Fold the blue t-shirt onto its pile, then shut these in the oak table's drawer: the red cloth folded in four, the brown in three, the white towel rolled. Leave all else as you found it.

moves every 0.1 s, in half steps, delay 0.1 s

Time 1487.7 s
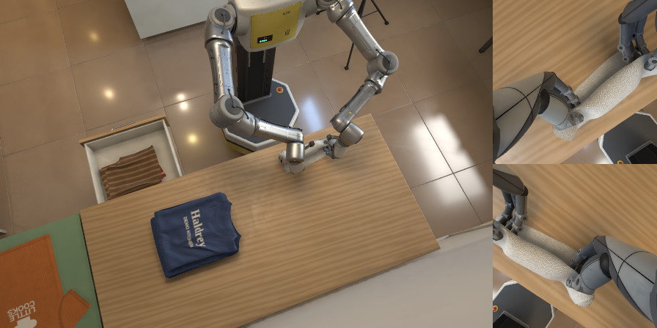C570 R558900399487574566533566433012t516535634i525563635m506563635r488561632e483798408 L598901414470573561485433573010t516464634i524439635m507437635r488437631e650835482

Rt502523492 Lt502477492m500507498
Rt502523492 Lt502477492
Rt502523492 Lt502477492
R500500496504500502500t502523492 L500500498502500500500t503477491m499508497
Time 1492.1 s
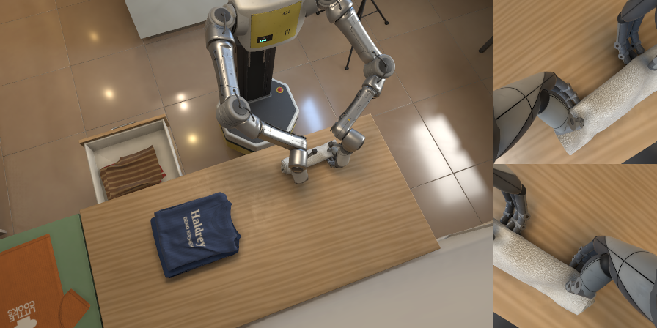C570 R562905387489582556535556425031t515528634i525574635m506575635r489573631e488801409 L602905402474582551481444581029t515473634i525427635m506427635r489427631e647835479

R498496502479500489500t499493500i500505500m500504500r500506500 L498496502477500493500t499506500i500495500m500494500r500494500
R498496504481500492500t499492500i500506500m500506500r500507500 L498498502481500494500t499507500i500494500m500493500r500493500
R498496502481502494500t499493500 L500496502483500494500t499506500
R498498502483502494500 L498498502483500494500
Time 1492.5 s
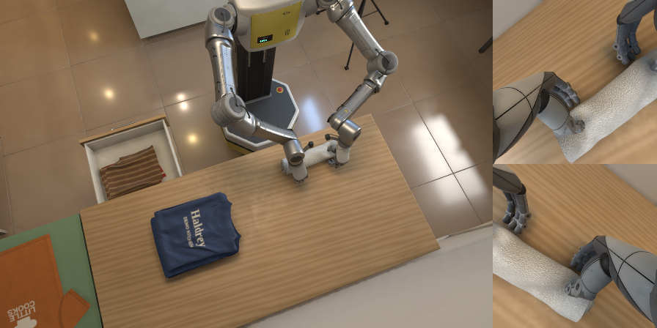C570 R563904386495591541539539417040t514522634i525578635m506577635r488578631e484796408 L602904402479591535478461589040t514479633i525423635m506422635r488422631e651837485

R498498502483500492500 L498498502481500494500
R498498502483500492500 L500496502483500494500t500499501
R498498502488500497500t500501500 L500498502488500497500
Rt500502500 Lt500497501
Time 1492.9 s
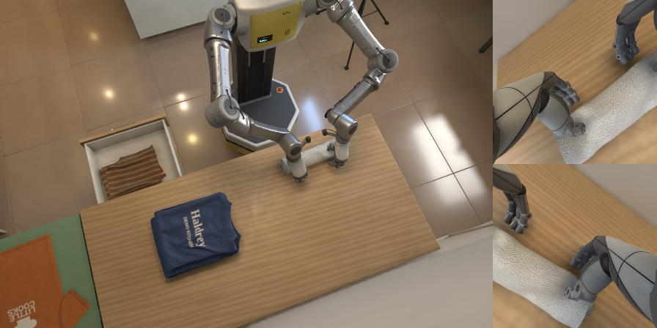C570 R563904385500596528540525412046t513518634i525579635m506580635r488580631e479799408 L602904401484596522477474594046t513482634i525421635m506420636r488420631e653840489

Rt501503500 Lt501497500
Rt501503500 Lt501496500
Rt501503500
Rt501503500 Lt501497500
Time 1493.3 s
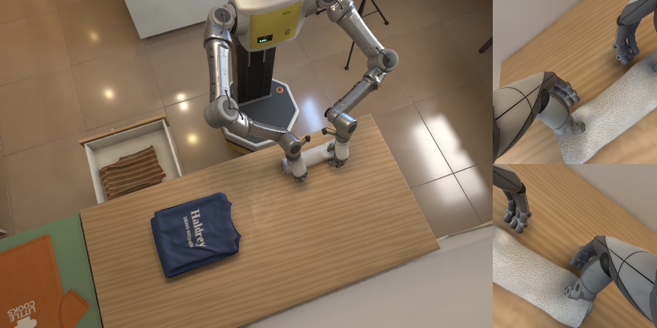C570 R563904385500597526540524412042t514521634i525579635m506580635r488580631e478800408 L602904401484596521477476594042t514479634i525421635m506420636r488420631e653841490

hold
R500500500
Lt500498499
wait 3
R498494502t500498500i500503500m500503500r500503500 L500494500t500502500i500496500m500497500r500497500
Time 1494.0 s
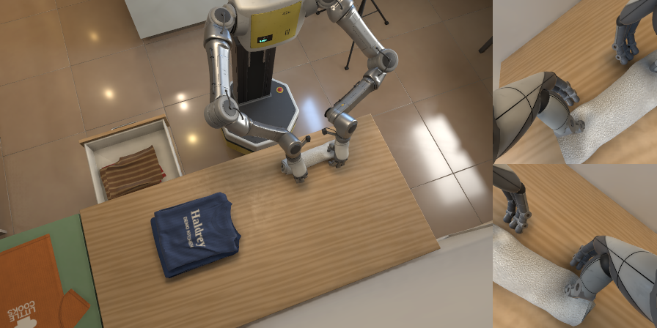C570 R563904385500597526540524412041t514522634i525579635m506580635r488580631e478800408 L603904401484596521477476594041t514478634i525421635m506420636r488420631e653841490

R498490500498500498500t499493500i500507500m500506500r500506500 L500490498t499506500i500493500m500494500r500494500
R500488498t499492500m500506500 L500488498498500500500t499507500r500494500
R500488500t499493500 L500488498t499506500
R500488502 L500488500498500498500t499504500
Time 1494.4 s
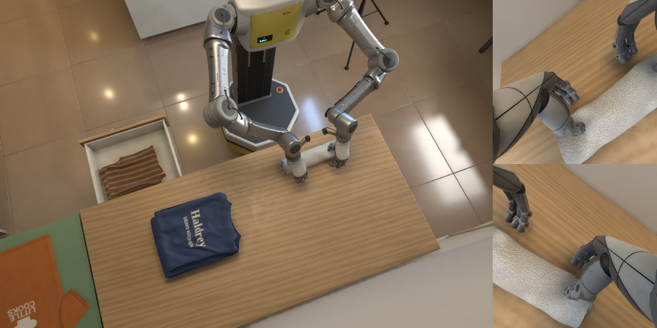C570 R563903384501597525540523411054t513516634i525586635m506586635r488586631e477799408 L603902400484597520477477594053t513484634i525414635m506415636r488414631e654840490

R500486502498500500500m500501500r500501500 L500486500496500498500t499503500m500499500e500490496
R497484506492500497500t500497500i500504500m500504500r500505500 L497482506492500497500t499503500i500496500m500496500r500496500
R495480511487500494500t499497500i500506500m500506500r500506500e482502500 L495478509486500496500t499504500i500494500m500494500r500494500
R492480515483500494500i500505500e482502500 L494478513485500494500t500503500
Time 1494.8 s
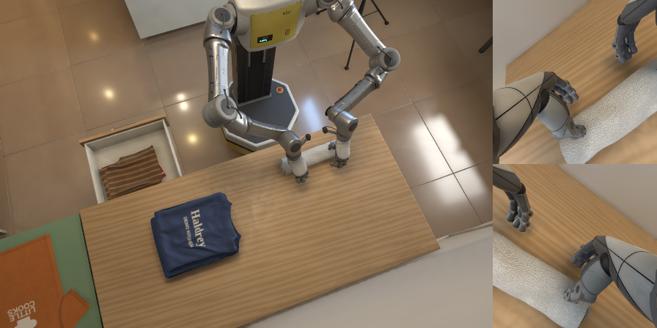C570 R563900385502597523540520411058t512513634i525587635m506587635r488588631e476798407 L603900400485597517476480595058t512487634i525413635m506413636r488413631e655838491

R494478513483500494500m500502500e484504500 L494478513483500494500
R496478514485500494500e484512500 L494480513483500494500
R494480513485500494500t500499500i500501500m500501500r500501500 L494480513485500494500m500499500
R494486515488500497500t499495500i500504500m500505500r500505500 L494486515488500497500t499504500i500496500m500496500r500496500
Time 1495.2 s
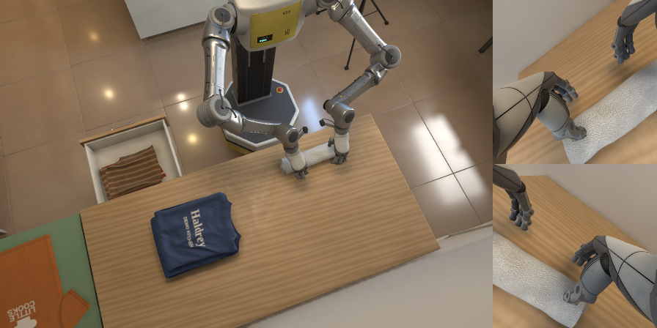C570 R562895387506599510541507409065t512510634i525592635m506592635r488592631e471798408 L602895402490599504476493597065t512490634i525408635m506408636r488408631e657840495

R494492517492500497500i500504500 L494490517492500499500
R494494517494500497500m500503500 L494494517494500499500
R494496515496500498500 L492496515496500498500
R495498509 L495496509m500499500
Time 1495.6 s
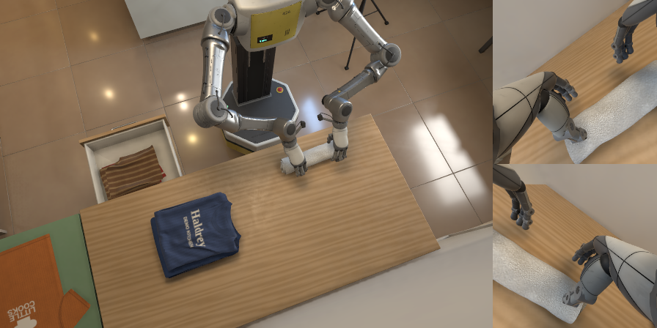C570 R561893390509600503541499409074t511506634i525595636m506596635r488597631e468800408 L601893405492600497476501597073t511494634i525405635m506405636r488404631e658842499

R498498504
hold
hold
R494502515490500497500t500498500i500503500m500502500r500502500 L496502514490500497500t500501500i500498500m500499500r500498500
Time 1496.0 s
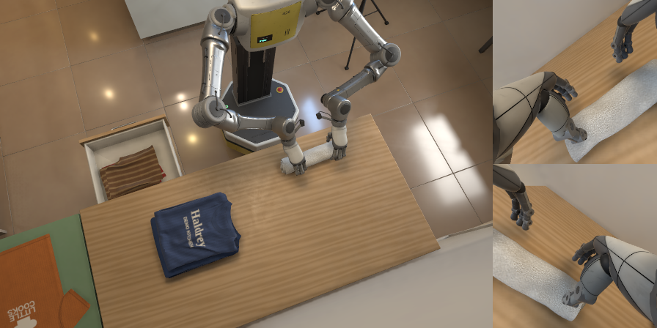C570 R561893390509600502541498409074t511506634i525596636m506596635r488597631e467801408 L601893406492600496476502597074t511494634i525404635m506404636r488404631e658843499

R489506527481500494500t500497500m500503500r500503500 L491506525483500494500t500503500i500497500m500497500r500497500
R488508531479500493500e489538505 L488508531479500493500
R490508531481500494500e493536505 L488508531479500493500
R490510531481500494500e495538505 L489510529479500491500
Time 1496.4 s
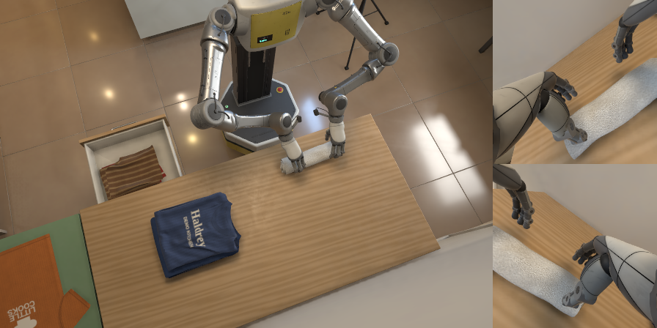C570 R559894394513599491541487410079t511503634i525598636m507599635r488599631e465806409 L600894410496599486476513596078t511496634i525402635m507402636r488401631e658847505

R491510527479500493500t500498500i500502500m500502500r500502500e495538505 L489510527481500494500t500501500i500499500m500499500r500499500
R493514521479500491500e497544508 L492514519481500494500t500502500i500498500m500498500r500498500
R494516513481500492500e501542508 L494516513481500494500
R495518507481500494500 L497518510481500494500
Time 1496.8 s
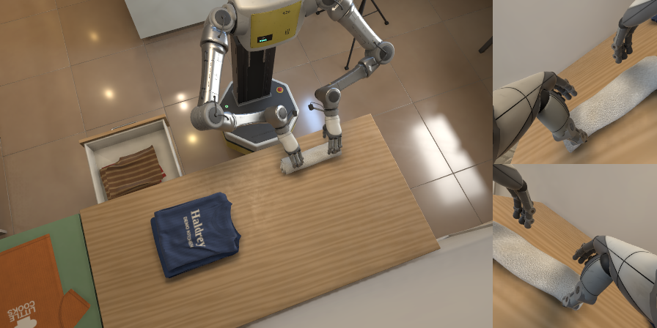C570 R558896399518595476540471413082t511502634i525600636m507600635r488601631e464815410 L598896414501596471477529593081t511497634i525401635m507400635r488400631e657854513

R497518508481500494500 L497518508479500493500e489524525
R497518508481500494500 L497520508479502493500
R497518510479500493500 L497520508481502492500
R497520510479500491500 L497520510481500492500
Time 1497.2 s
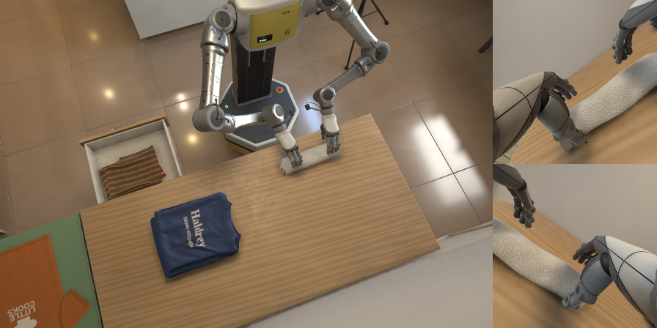C570 R558900400523589461538455419083t510501634i525600636m507601635r488602631e465826413 L598900415507589455479545587083t511498634i525400635m507399635r488399631e654861520

R497518508483500492500t500501500i500499500m500498500r500498500 L497516508481500494500t500498500i500502500m500502500r500502500
R500512502488500497500t501504500i500495500m500495500r500495500e511518505 L498512502486500496500t501494500i500505500m500505500r500505500
R500508496492500497500t501507500i500492500m500492500r500492500 L500510498492500499500t501491500i500508500m500508500r500508500
R500506496494500497500t502510500i500490500m500490500r500490500 L502508496496500500500t501495500i500510500m500510500r500510500
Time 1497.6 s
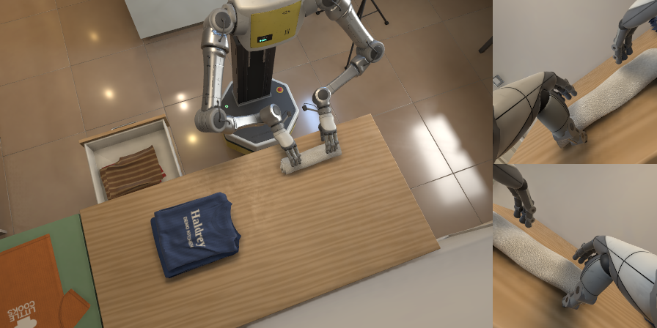C570 R557903400526583451535445424080t511502634i525599636m507599635r488600631e466831414 L597903415510583445482555581079t511497634i525402635m507401635r488401631e651865523

R500506496496500500500t501509500i500495500m500495500r500495500 L500506496496500498500t501495500i500505500m500505500r500505500
R500504496496500500500t501503500i500496500m500495500r500495500 L498504496t501495500i500504500m500505500r500504500
R500504496496500498500t501504500i500496500m500496500r500496500 L498504498496500500500t500495500m500501500r500505500
R500504498496500498500t501506500i500493500m500493500r500492500 L500504498496500500500t500499500m500501500r500501500
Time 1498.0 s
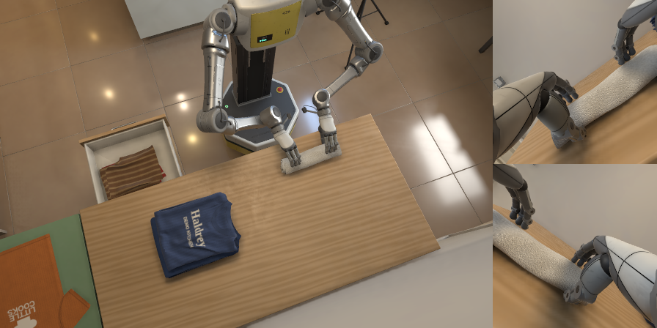C570 R558905399527581448535442427062t512512634i525590636m506590635r488591631e467832415 L598905414511582443482558580063t512489634i525410635m506410636r488409631e650866524

R500504500496500500500t501509500i500491500m500491500r500491500 L502504500496500500500t500498500i500504500m500504500r500503500
R498504500496500500500t502510500i500489500m500489500r500489500 L500504500494500497500t501495500i500507500m500507500r500505500
R498504500496500498500t501509500i500495500m500495500r500495500 L500506500t501492501i500510500m500510500r500509500
R500506500496500498500t500503500i500495500m500495500r500495500 L500506498496500500500t501491501i500507500
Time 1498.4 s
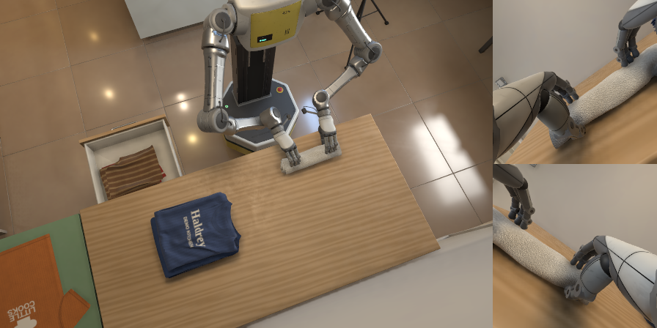C570 R558906398528579446534439428044t514520634i525580636m506581636r488581631e468834416 L598906414512579440483561577053t513484634i525415635m506414636r488414631e649867524

R500506500494500499500t501503500i500496500m500496500r500496500 L500506498494500499500t501491501i500505500m500506500r500505500
R500504500494500499500t501506500i500492500m500492500r500493500 L500506500494500497500t502491500i500506500m500506500r500506500
R500504502494500497500t501509500m500490500r500491500 L500504502494500497500t502490500i500509500m500509500r500509500
R498506502494500497500t502511500i500494499m500494499r500494500 L500504502494500497500t501495500i499511500m500511500r500511500
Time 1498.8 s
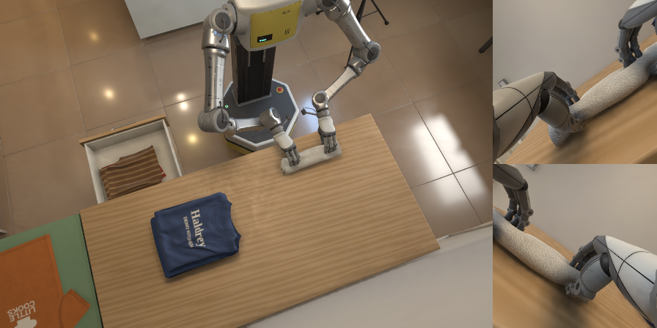C570 R558907398529577443534436431034t514525634i525575636m507575636r488575632e468836417 L598907413513577438483564575035t515473635i525422636m506423636r488422632e648868525

R498506500494500497500t501504500i500493500m500494500r500494500 L500504502494500497500t501496500i499506500m500506500r500506500e498500496
R498506500494500497500t501504500 L500504502494500497500t501496499i499507499m500506499r500506500
R498506500494500499500t500504499i499497499m500497499r500495500 L500504500494500499500t501490497i499506498m500503498r500506500
Rt501514496i498493497m500495498r500494499 L498502500496500500500t502483495i499511497m500506498
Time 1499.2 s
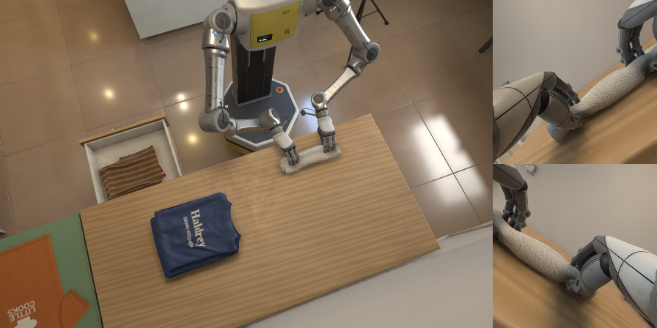C570 R558908398531573440532432434021t515531635i526568636m507569636r488568632e469838418 L598908413514574434485567572022t515469635i525429636m507430636r488431632e648869525

Rt502522493i498488496m499492497 L500502500t502478493i499513496m500507497
Rt502523492i499488496 Lt502480493
R498502500502500500500t502519494 Lt501482494
Rt501518494e504494497 Lt501483494i498513496r500504499
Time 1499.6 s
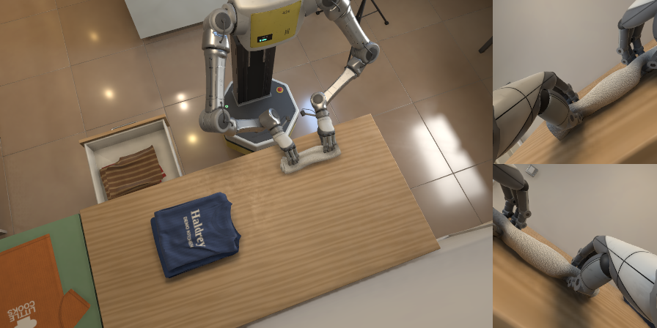C570 R559908398531572438532431435012t517538633i525565635m506567635r488565632e469839418 L598908413515573433485569571014t517462633i525431636m507432635r488434633e647869525

Rt501518494 Lt501483494
Rt501518494i498490497r500496499 Lt501483494
Rt501518494 Lt501483494r500506498
Rt501518493m500492497r500495498 Lt501483494
Rt501518493i499489496 Lt501483494
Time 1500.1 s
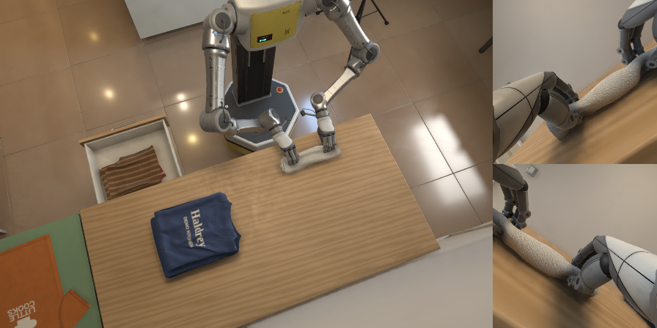C570 R558908398531573439532431435011t517539633i525565635m506567636r488565632e470838417 L598908413514573433485569571014t517462633i525431636m507432635r488435632e648869525

Rt502518493 Lt501483494
Rt501518493 Lt501483494
Rt501518493 Lt501483494
Rt501518493 Lt501483494
Rt501518493 Lt501483494
Rt501518493 Lt501483494
Rt501518493 Lt501483494
Rt501518493 Lt501483494
Rt501518493 Lt501483494
Rt501518493 Lt501483494
Rt501518493 Lt501483494
Rt501518493 Lt501483494
Rt501518493 Lt501483494
Rt501518493 Lt501483494
Rt501518493 Lt501483494
R498500498504500500500t501518493 L500498500506500503500t501483494
R500494496514502504500t501518493 L502490496513500506500t501483494
R501488492519502506500t501518493r500496499 L505486493519500506500t501483494
R501484492523500509500t501518493 L503482492521500507500t501483494
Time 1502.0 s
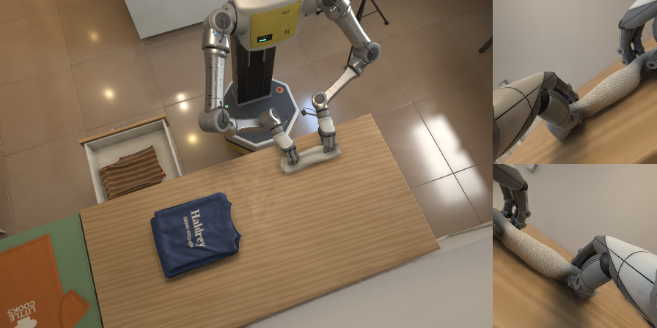C570 R559907398529577443533436431011t517539633i525565635m506567635r488564631e469837417 L598907412512577438483564575014t517462633i525432636m507432635r488435632e648868525

R501482492523500509500t501518493e492456483 L503480492523498507500t501482494m499506498
R501482492523500509500t501518493e496454483 L503480492523498507500t501482494r501505498
R503480492521500507500t501518494r500496499e496456485 L503480490521500509500t501482494
R501478490521500507500t501518494 L503478490519500508500t501482494i498513496m500506498
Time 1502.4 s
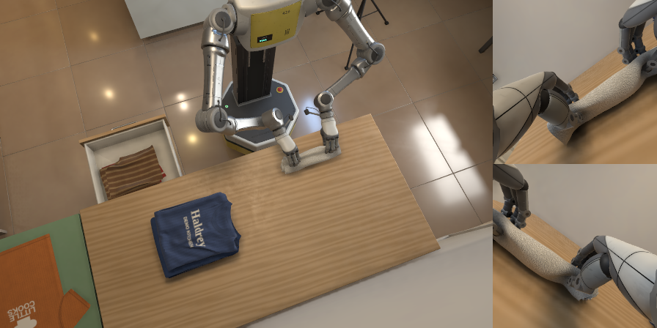C570 R559904396524587457537451421010t517539633i525564635m506566635r488563632e467828413 L599904411508587452480549585013t517462633i525432636m506433635r489436632e651864520

R503476490521500507500t502518493 L503476490519500506500t501482494
R503476490519500506500t502519493i498490497m500493498 L503476490521500507500t501482494m500506498
R501478490519500508500t502519493 L503478490521500507500t502482494m500506498e515460459
R503478490519500508500t502519493 L503478488519500506500t502481493i499513496
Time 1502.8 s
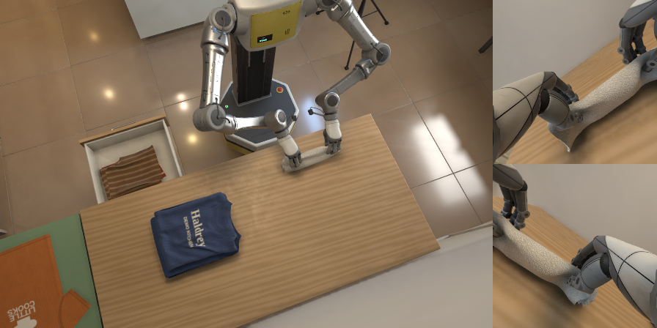C570 R560900394520594472539466415010t517539634i524564635m507565635r488562631e465819411 L600900409502594466478533592013t517462633i524433636m506434635r489437631e655857514

R503476488519500506500t502519493i499489497m500493498r500497499 L503476490517500506500t502481493m500506498
R501474492515500506500t502520493 L503476492516498504500t502481493
R500474496513500506500t502520492e507458493 L501474494516500504500t502481493
R501476494514500504500t502521492i499489496m499493497 L500474496514500504500t502480493
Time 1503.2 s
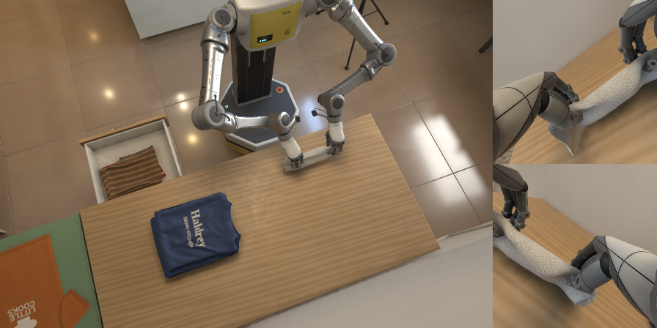C570 R560895392514598486541481411009t516538634i524562635m507564635r488562631e466808409 L600895407498598480476519595012t516463634i525434635m507434635r489437631e658848505

R501476494514500504500t502522492m499493497 L502474496514500504500t502480493m499506498
R501474494513500506500t502522492 L503474494513500506500t502480493
R500472496509500505500t502522492 L500474496512500503500t502480493
R500472500506500503500t502522492 L500472500t502480493i498512496
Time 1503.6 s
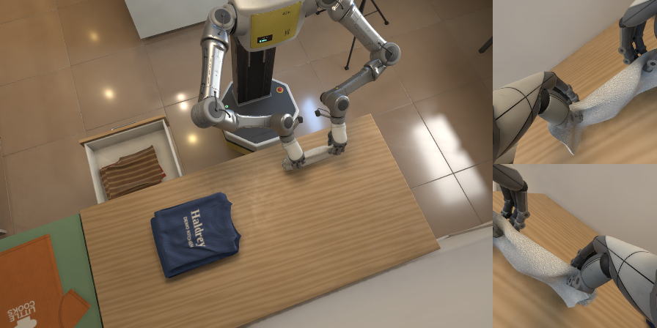C570 R561890391512599494541490409009t516538634i525562635m506564635r488562631e466802408 L601890406495599489476510597012t516463634i525434635m506435635r489437631e659844502

R498470504504500500500t502522492r501497499 L500470504504500500500t502479493
R498470504504500500500t502522492e502470500 L498470504t502479493m500506498e505474489
R498470504t502522492 L498470504504500500500t502479493e505474489
R500470504502500502500t502522492 L500470502t502479493i499513496
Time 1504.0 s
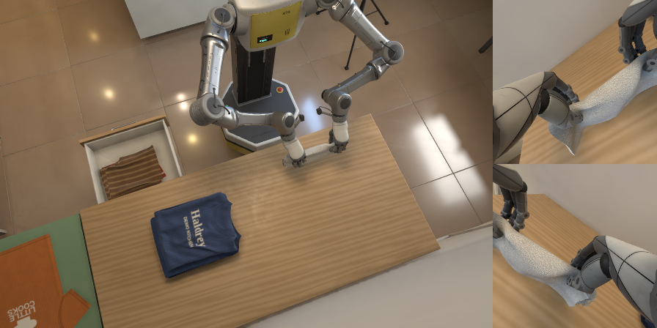C570 R561884391511599497541493409009t516537634i525562635m506564635r489561631e466795408 L600884406494599491476507597012t516463634i525434635m506435635r489438631e660839499

R498476504504500502500t502522492 L500474502502500502500t502479492
R498486502t502522492 Lt502479492m500507497
Rt502522492 Lt502478492
Rt502522492 L498498502t502478492
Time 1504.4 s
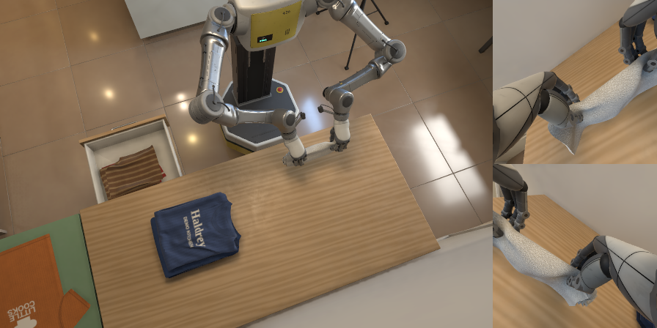C570 R560881392510600499541495409009t516537634i525562635m506564635r489561631e465791408 L601880407493599493476505597012t516463634i525435636m506435635r489438631e661836499

Rt502522492 Lt502478492
Rt502522492 Lt502478492
Rt502522492 Lt502478492
Rt502522492 Lt502478492
Rt502522492 Lt502478492
Rt502522492 Lt502478492
Rt502522492 Lt502478492 B499498500
Rt502522492 Lt502478492 B498494500
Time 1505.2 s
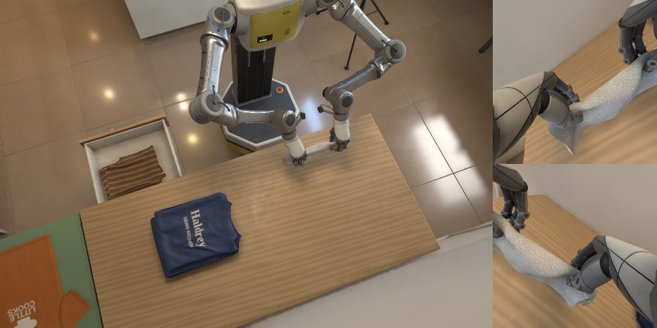C570 R560881392510600499541495409009t516537634i525562635m506564635r489561631e465791408 L600880406493600493476505597012t516463634i525435636m507435635r489438631e661836498

Rt502522492 Lt502478492 B496488500
Rt502522492 Lt502478492 B493482500
Rt502522492 Lt502478492 B491476500
Rt502522492 Lt502478492 B489470500
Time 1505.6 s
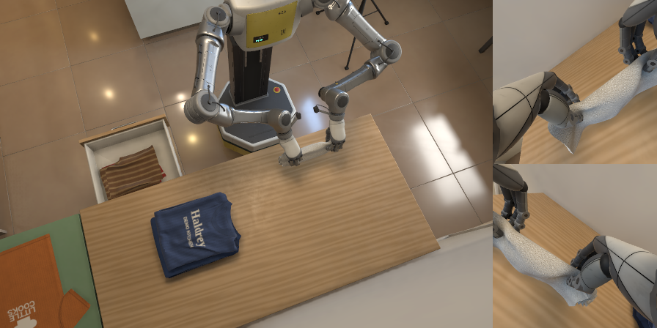C570 R554881392510600499541495409009t516537634i525562635m506564635r489561631e460791408 L594881407493599493476505597012t516463634i525435636m507435635r489438631e656836499

Rt502522492 Lt502478492 B488465500
Rt502522492 Lt502478492 B486461501
Rt502522492 Lt502478492 B484456501
Rt502522492 Lt502478492 B482451500
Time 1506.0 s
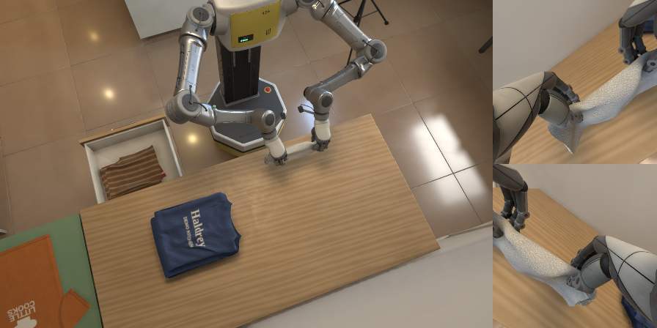C570 R537881392510600499542495409009t516537634i525562635m506564635r489561631e444791408 L577880407493599493476505597012t516463634i525435636m507435635r489438631e640836499

Rt502522492 Lt502478492 B481448500
Rt502522492 Lt502478492 B480444500
Rt502522492 Lt502478492 B479441500
Rt502522492 Lt502478492 B477438500
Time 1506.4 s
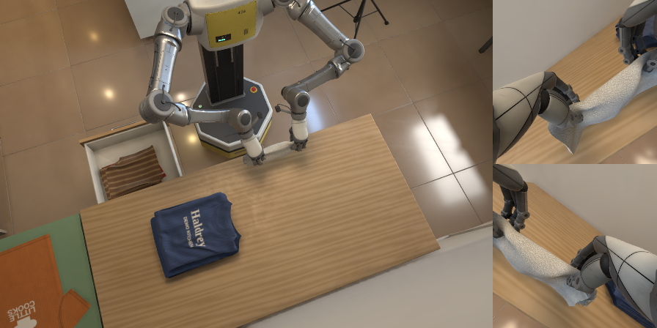C570 R512881393510600499542495409009t516537634i525562635m506564635r489561631e420791408 L552880407493599493476505597012t516463634i525435636m507435635r489438631e616836499

Rt502522492 Lt502478492 B476436500
Rt502522492 Lt502478492 B476434501
Rt502522492 Lt502478492 B476433501
Rt502522492 Lt502478492 B476432500
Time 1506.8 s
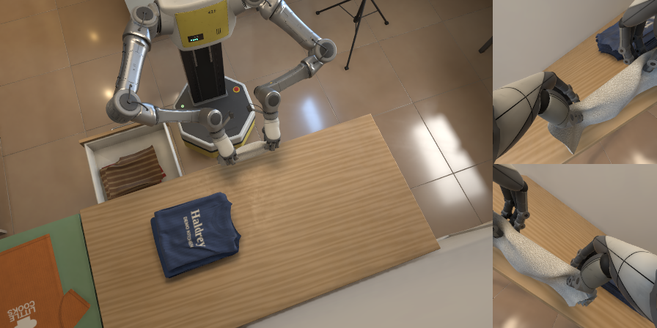C570 R482881393510600499542495409009t516537634i525562635m506564635r489561631e391791409 L522880408493599493475505597012t516463634i525435636m507435635r489438631e586836500

Rt502522492 Lt502478492 B475432500
Rt502522492 Lt502478492 B475432501
Rt502522492 Lt502478492 B476433500
Rt502522492 Lt502478492 B476434500
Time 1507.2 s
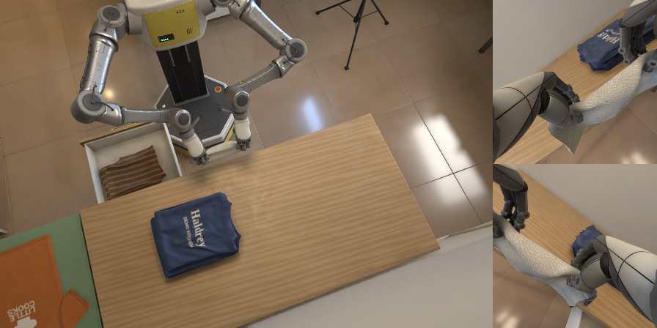C570 R450881393510600499542495409009t516537634i525562635m506564635r489561631e359791409 L490880408493600493475505597012t516463634i525435636m507435635r489438631e554836500

Rt502522492 Lt502478492 B477435500
Rt502522492 Lt502478492 B478438501
Rt502522492 L500498502t502478492 B479441501
Rt502522492 Lt502478492 B479444500
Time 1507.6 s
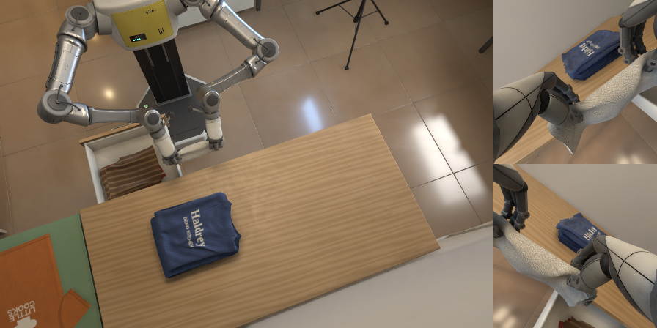C570 R420881394510599499542495409009t516537634i525562635m506564635r489561631e329791409 L460880408493600493475505597012t516463634i525435636m507435635r489438631e524836501

Rt502522492 Lt502478492 B481448500
Rt502522492 Lt502478492 B482452500
Rt502522492 Lt502478492 B484456500
Rt502522492 Lt502478492 B486461500
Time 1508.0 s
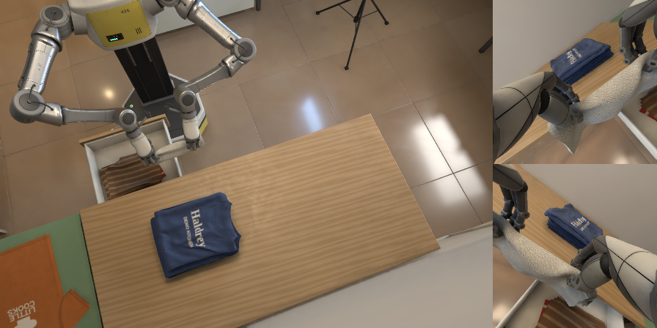C570 R396881394510599499542495409009t516537634i525562635m506564635r489561631e304791410 L436880409493600493475505597012t516463634i525435636m507435635r489438631e499836501

Rt502522492 Lt502478492 B488465500
Rt502522492 Lt502478492 B489470500
Rt502522492 Lt502478492 B491476501
Rt502522492 Lt502478492 B493482501
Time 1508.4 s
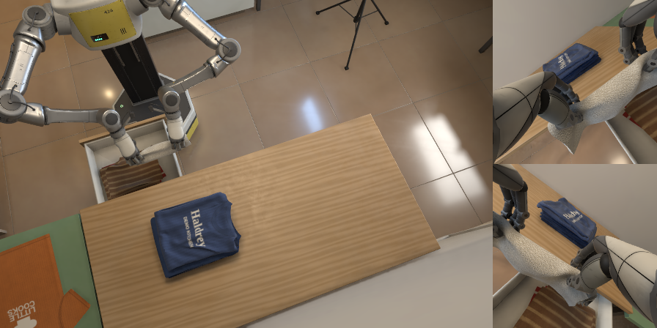C570 R381881394510599499542495409009t516537634i525562635m506564635r489561631e287791410 L420880409493600493475505597012t516463634i525435636m507435635r489438631e482836501

Rt502522492 Lt502478492 B496488500
Rt502522492 Lt502478492 B498494500
Rt502522492 Lt502478492
Rt502522492 Lt502478492
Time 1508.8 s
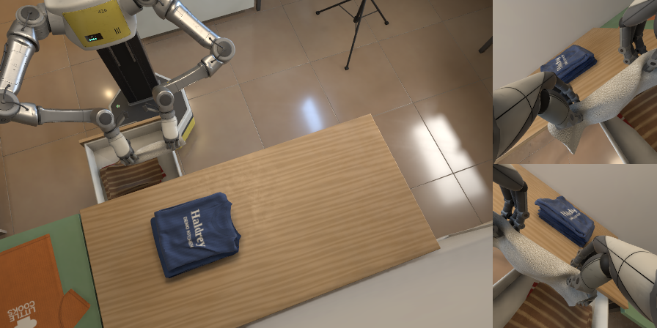C570 R376881394510599499542495409009t516537634i525562635m506564635r489561631e281791410 L416880409493600493475505597012t516463634i525435636m507435635r489438631e476836501

Rt502522492 Lt502478492
Rt502522492 Lt502478492
Rt502522492 Lt502478492
Rt502522492 Lt502478492
